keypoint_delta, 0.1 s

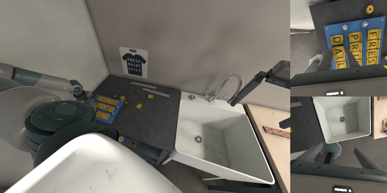R 392 289 183, 0 100 0, 78 0 -63, 128. L -429 659 435, 0 100 0, 31 0 95, 48. Base. Head 39 48. Camera 705, 0 75 67, 100 0 0

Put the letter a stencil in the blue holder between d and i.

R500500500 L499511500498500496501500505 B500500500
